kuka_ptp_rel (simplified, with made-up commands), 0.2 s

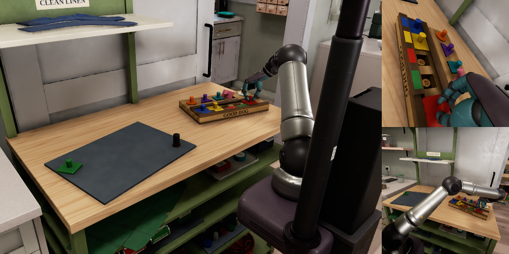R joints 44 54 -12 50 50 77 -95, 561 -397 63, 3 1 -100, 84 53 3, 8, tips 15 36 124, 24 60 124, 6 58 125, -10 43 56, -22 41 51. Torso joints 600. Base. Camera -322 758 625, 67 -59 -45, -66 -75 2

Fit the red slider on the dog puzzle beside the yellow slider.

PTP_REL {A1 -1.74, A2 -2.14, A3 0.29, A4 3.88, A5 -0.07, A6 -2.23, A7 -0.08}
GRIP(0.0)
